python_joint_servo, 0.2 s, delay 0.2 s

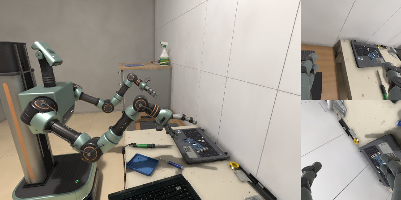R joints 52 18 87 7 -83 -147, 751 -393 224, 82 -18 -54, -38 53 -76, 118, tips 0 -68 146, 12 67 147, -12 67 147. L joints 54 6 89 35 -89 100, 728 163 241, 71 -48 -51, -27 -86 43, 126, tips 0 75 145, 12 -74 147, -12 -74 147. Torso joints 243. Camera 486 -1007 575, 16 94 -30, 98 -17 -1
right.servo_j([0.913, 0.311, 1.523, 0.125, -1.442, -2.567])
right.gripper.move(0.118)
right.move_thumb(0.000, -0.068, 0.146)
right.move_index(0.012, 0.067, 0.147)
right.move_middle(-0.012, 0.067, 0.147)
left.servo_j([0.939, 0.109, 1.556, 0.613, -1.547, 1.752])
left.gripper.move(0.126)
left.move_thumb(0.000, 0.075, 0.145)
left.move_index(0.012, -0.074, 0.147)
left.move_middle(-0.012, -0.074, 0.147)
torso.move(0.243)

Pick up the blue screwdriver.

right.servo_j([0.985, 0.298, 1.406, 0.120, -1.501, -2.012])
right.gripper.move(0.088)
right.move_thumb(0.000, -0.056, 0.146)
right.move_index(0.012, 0.048, 0.147)
right.move_middle(-0.012, 0.049, 0.147)
